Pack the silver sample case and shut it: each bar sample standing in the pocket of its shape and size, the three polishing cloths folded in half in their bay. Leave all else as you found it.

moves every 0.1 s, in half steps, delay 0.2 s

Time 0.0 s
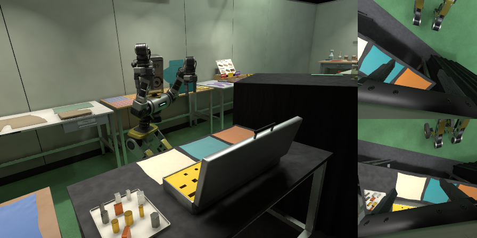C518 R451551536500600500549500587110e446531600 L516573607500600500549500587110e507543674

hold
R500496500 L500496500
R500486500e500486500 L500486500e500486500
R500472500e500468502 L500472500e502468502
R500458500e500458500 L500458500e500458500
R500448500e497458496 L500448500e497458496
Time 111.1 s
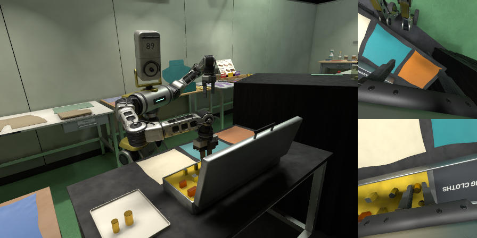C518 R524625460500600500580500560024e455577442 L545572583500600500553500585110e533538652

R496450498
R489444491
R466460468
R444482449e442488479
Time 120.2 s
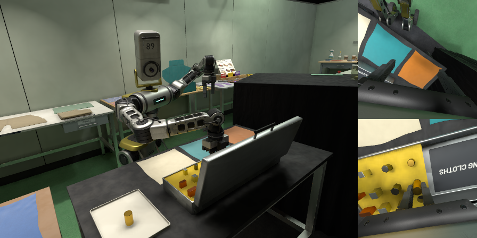C518 R533621448500600500580500560021e461575445 L545572583500600500553500585110e533538652

R500512500
R500512500
R498508500
R500506500
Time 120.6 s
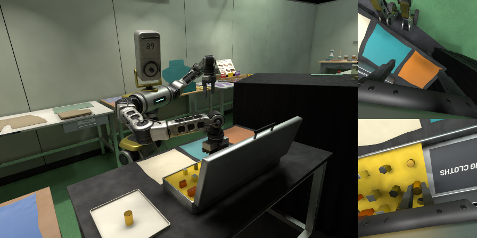C518 R533623448500600500580500560021e461576445 L545572583500600500553500585110e533538652

hold
hold
hold
R500500502500502500510
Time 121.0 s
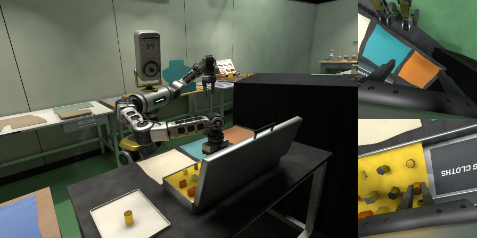C518 R533625448500600500580500560021e461577445 L545572583500600500553500585110e533538652

R500500502500502500508
hold
hold
hold
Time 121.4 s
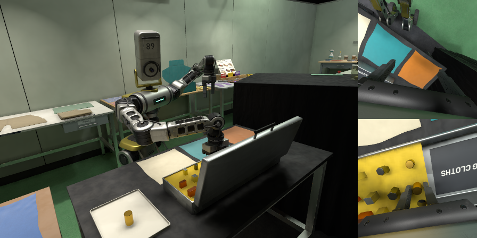C518 R533625448500600500581500559031e461577445 L545572583500600500553500585110e533538652

hold
hold
hold
R500486498
R498468498e502480498
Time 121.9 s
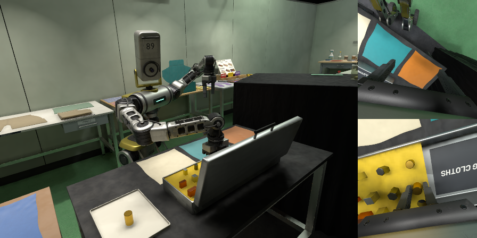C518 R533625448500600500581500559029e461577445 L545572583500600500553500585110e533538652

R496452498e497468496
R487446492e491474493
R463460475e466484482
R441478459500498500503
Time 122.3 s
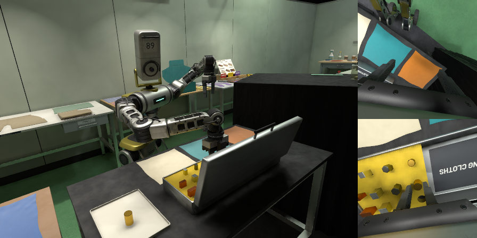C518 R533619448500600500581500559029e461573444 L545572583500600500553500585110e533538652

R427494451
R425502451
R425504451
R425502451
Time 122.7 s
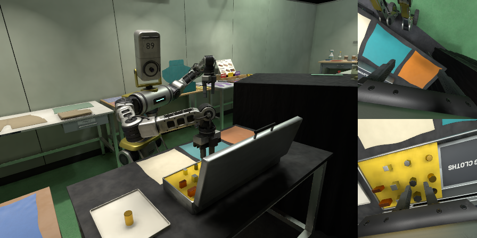C518 R521613440501600500580500559032e450571439 L544572583500600500553500585110e533538652

R425502451
R425504451
R427504451
R426502449502500502503
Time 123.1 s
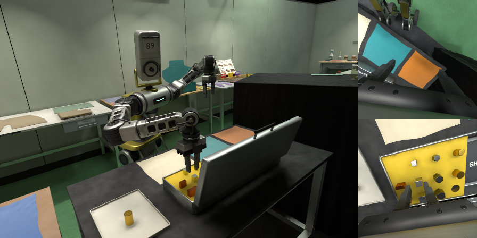C518 R505614429501600500580500559032e434572436 L545572583500600500553500585110e533538652

R426502449
R426502449
R425504451
R425504451
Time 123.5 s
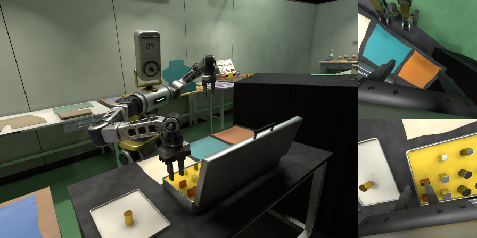C518 R489614418500600500580500560035e420572435 L545572583500600500553500585110e533538652

R427502451
R427502451
R425504451
R425504451498500500503
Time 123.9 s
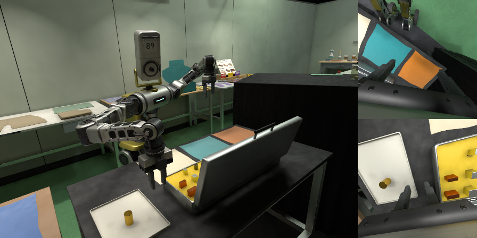C518 R473615408500600500580500560035e408570437 L545572583500600500553500585110e533538652

R426504449
R429510451
R450530466
R472552481
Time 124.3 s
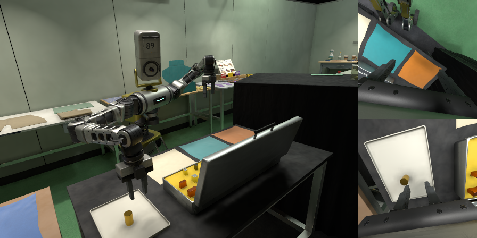C518 R457616397500600500580500560038e399569440 L545572583500600500553500585110e533538652

R489560493
R496556500
R500542500
R502530500
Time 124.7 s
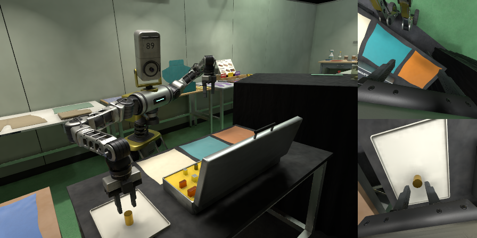C518 R449625391500600500580500560038e397569441 L545572583500600500553500585110e533538652

R502520500
R500514500
R500508500
hold
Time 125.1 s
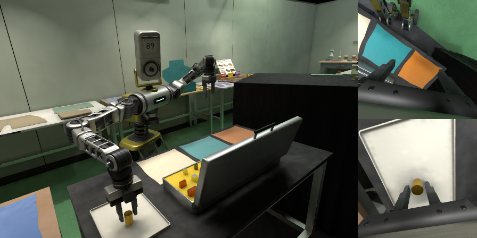C518 R449633392500600500580500560038e397570441 L545572583500600500553500585110e533538652

hold
hold
R500498500500500500482
hold
hold
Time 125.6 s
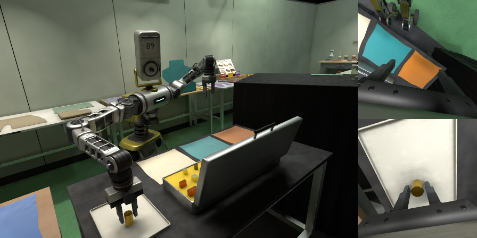C518 R449634392500600500580500560038e397571441 L545572583500600500553500585110e533538652

hold
R500500500
hold
R500500500500500500504
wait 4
R500482500
R500460500
R500434500
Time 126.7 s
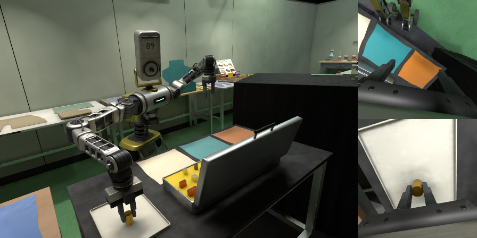C518 R449634392500600500580500560027e397571441 L545572583500600500553500585110e533538652

R502418502
R508412503
R519418508e517488494 Le500500500
R542442519
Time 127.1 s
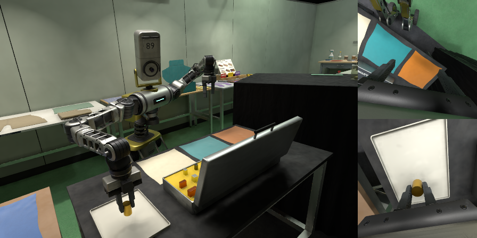C518 R449621392500600500580500560027e396569441 L545572583500600500553500585110e533538652

R565466532
R576488537
R580496538
R580498538
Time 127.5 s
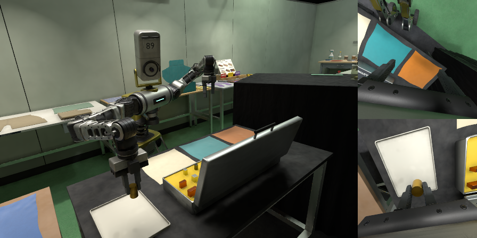C518 R460608397500600500580500560027e404568438 L545572583500600500553500585110e533538652

R580500538
R580500538
R580498538
R580498538e559498495
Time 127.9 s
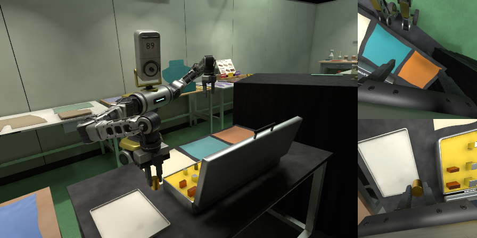C518 R475608404500600500580500560027e413569436 L545572583500600500553500585110e533538652

R580498540
R578498540
R578498538
R580498538
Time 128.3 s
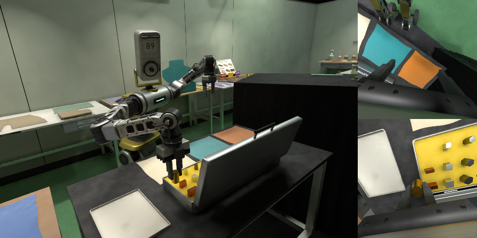C518 R495608413500600500580500560027e430570435 L545572583500600500553500585110e533538652

R580500538
R578500538
R578498538
R580498538
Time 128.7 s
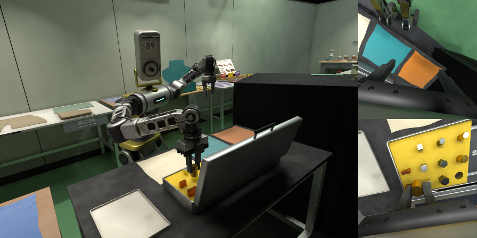C518 R510608421500600500580500560027e442570437 L545572583500600500553500585110e533538652

R580498540e575484529
R580498540
R576500537
R563516530
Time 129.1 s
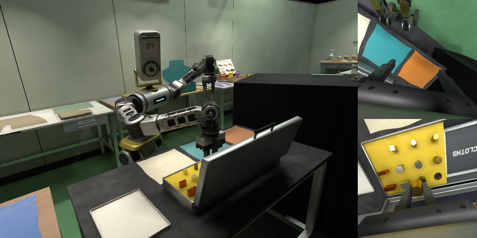C518 R527608429499600500580500560027e458568442 L545572583500600500553500585110e533538652

R546530522
R525538511
R507538505
R500530500
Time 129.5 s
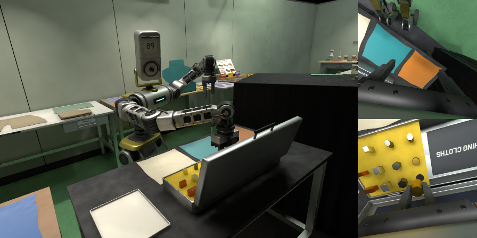C518 R541611436500600500580500559027e471568451 L545572583500600500553500585110e533538652

R498520500
R500508500
R500502500
hold
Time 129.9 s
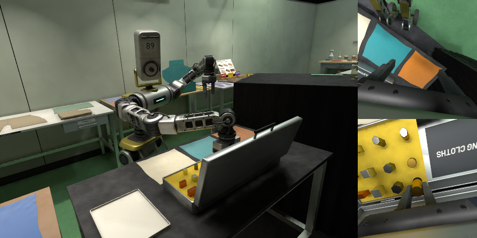C518 R542618436500600500580500560027e471571451 L545572583500600500553500585110e533538652

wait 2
R500500500502502500500
R500504502
R500506502500500500500
R500504500
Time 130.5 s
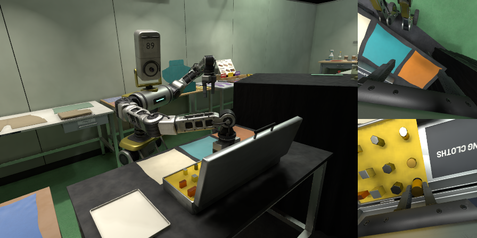C518 R542619436500600500581500559027e472572451 L545572583500600500553500585110e533538652

R500504500
R500506500
R500506500
R500506500
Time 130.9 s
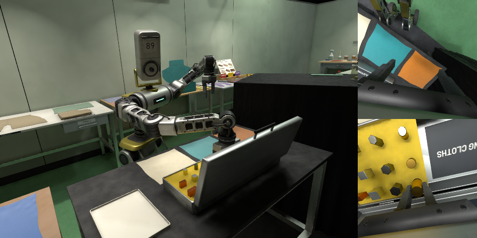C518 R542620436500600500581500559027e471572451 L545572583500600500553500585110e533538652

R500508500
R500510500
R500512500
R500510500
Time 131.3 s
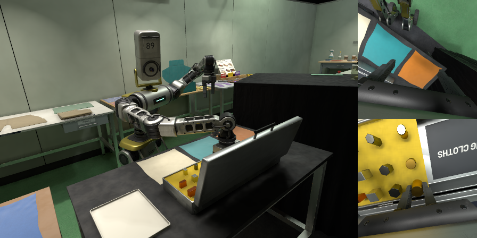C518 R542622436500600500581500559027e471573451 L545572583500600500553500585110e533538652

R500508502
R500506502
hold
hold
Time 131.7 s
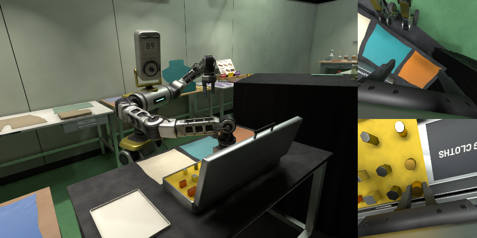C518 R542625436500600500581500559027e471575451 L545572583500600500553500585110e533538652

hold
R500500500500500500510
R500500500500500500508
hold
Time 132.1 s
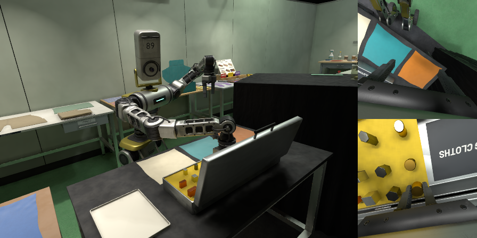C518 R542625436500600500581500559037e471575451 L545572583500600500553500585110e533538652

hold
hold
hold
R498486500 L497504494500506500500
R498468500 L494510485500514500495
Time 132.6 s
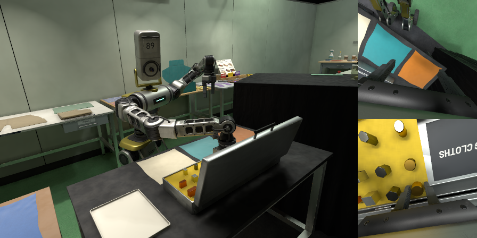C518 R542625436500600500581500559035e471575451 L545572583500600500553500585110e533538652

R498450502 L491516477500522500500
R495442507500498500504 L489522473500528500491
R481446524500488500500 L487522470500532500500
R465460540500478500504e461486471 L488522468500532500488
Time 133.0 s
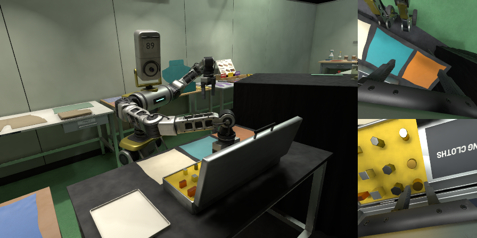C518 R541617437500600500581500559037e471572451 L543575580500600500563500578110e534537650

R451476553502472500500 L486522468500530500500
R446486562502470502500 L486522468498530500496
R450490560500468502500 L488522468498532500500
R459496553502468500503 L487524470500532500497
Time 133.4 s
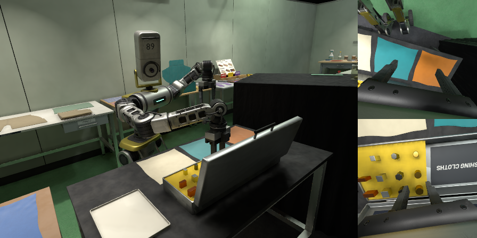C518 R533610446500600500570500572043e464570446 L540580573500600500579500561094e537535645

R464500546502468500500 L488522468500530500500e514484471
R469502541502466502500 L488522468500530500496
R471502539502468502500e481492492 L487524470500530500500
R473504539500468500500e483486492 L487524470500530500497
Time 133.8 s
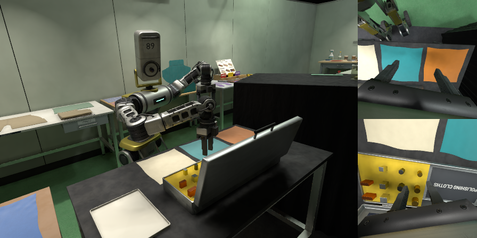C518 R525608457500600500550500586046e457571442 L538585566500600500591500541087e540533639

R471502539500468500500 L488522468498532500500
R471502541502468500503 L488522468498532500497
R471502539502468500500 L488522468500530500500
R473502539500468500500 L486522468500530502496
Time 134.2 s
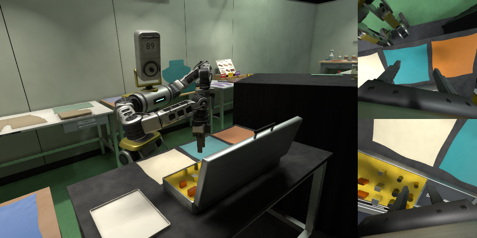C518 R518609465500600500528500596046e453569440 L535590559500600500598500518081e543531632

R473502539500468502500 L488522468500532500500e511494463
R473502539500468502500 L488522468500530500497
R471502539502468500500 L488522468500530500500
R471502539502468500503 L488522468498532500496
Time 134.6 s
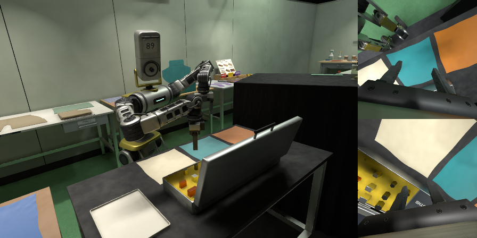C518 R512609474500600500504500600049e451570439 L532595553500600500600500494074e546531624

R471502539500468500500 L487522470498532500500
R471502539500468500500 L487522470500530500497
R471502539500468500500 L488522468500530500500
R473502539502468500500 L486522468500530500496
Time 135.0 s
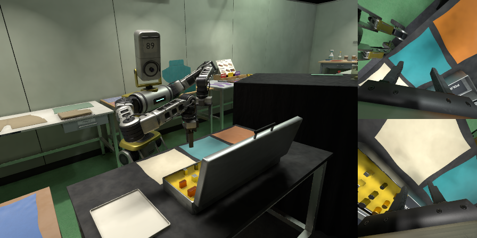C518 R506610482500600500480500598052e450571439 L529600546500600500596500471067e549532615

R473502539502468500500 L488524468500530500500e505504460
R471502539500468500503 L488524468500530500497e503504460
R471502539500468500500 L487522470500532500500e505508462
R473500539500470500500 L487522470498530500497
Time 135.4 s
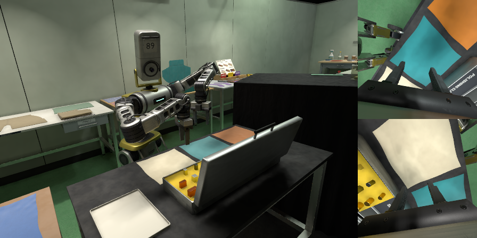C518 R500610491500600500457500590054e451572440 L527605539500600500587500450060e550533606

R476502535500472500500e510480503 L489520473498526500500
R479502528500476502500e510472503 L491516477500524500500
R483500520500482502500e506482501 L492512483500518500500
R488500517502488500500 L494510487500512500500
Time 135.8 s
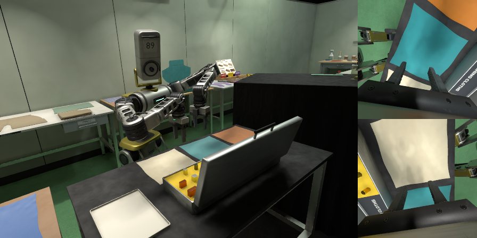C518 R494611499500600500438500578055e453570440 L524609533500600500574500433057e551535597

R495500509502494500500
R498502502500498500500 L500502498500502500500
R500500500
hold
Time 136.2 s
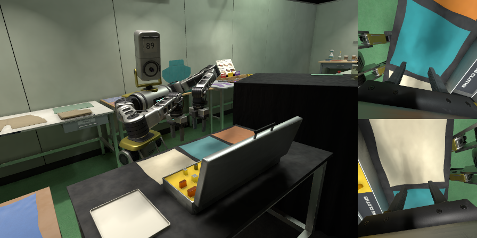C518 R492611501500600500432500573055e454568441 L523611530500600500569500427057e551537594

hold
B500500495
B499500485
B499500474
B499500464
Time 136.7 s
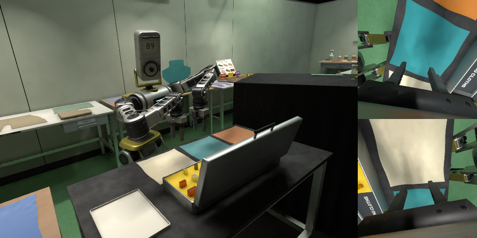C518 R492611501500600500432500574055e454568441 L523611530500600500568500427057e551537593

L498500498 B498500455
B498500446
R498500500 B498500438
B497500432
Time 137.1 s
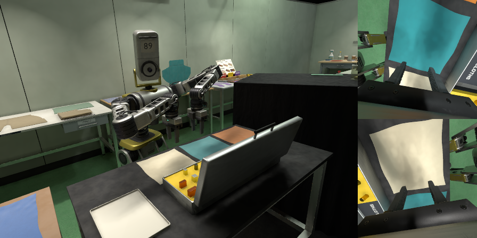C518 R485611497500600500440500580055e441568441 L519611522500600500560500420057e553537582

B497500427
R498500500 B497500424
B497501421
B497501420
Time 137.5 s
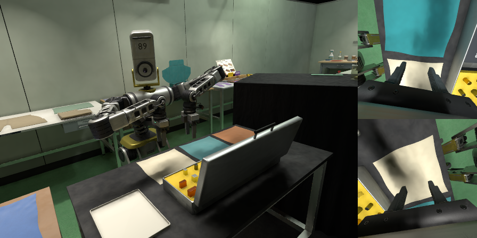C518 R469611491500600500458500591055e415568445 L508611509500600500543500410057e554537560

B497500421
B497500423
B497500426
B497500431
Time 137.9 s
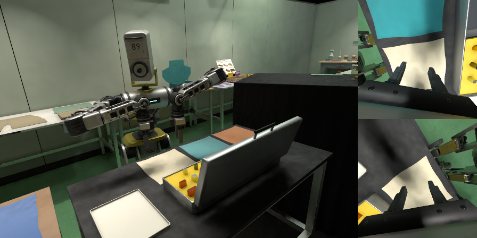C518 R450611488500600500480500598055e387568456 L492611496500600500520500402057e549537535

B498500438
B498500445
B498500453
B498500462
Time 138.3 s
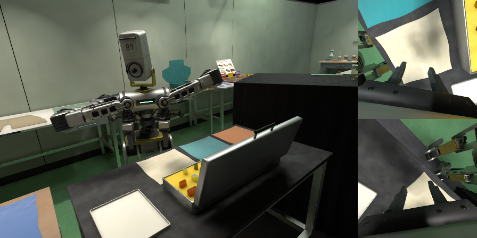C518 R433611489500600500501500600055e364568471 L476611488500600500499500400057e540537515

R502500500 B499500472
L502500500 B500500483
R502500498 B499500493
B491500499
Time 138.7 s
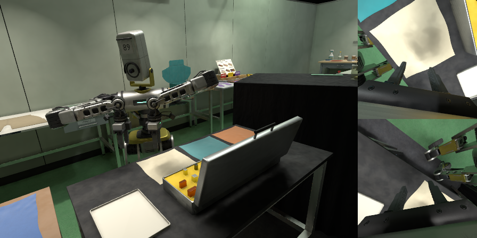C518 R424611491500600500513500599055e353568481 L466611485500600500487500401057e533537504

B476500501
B461500500
B450500500
B446500500
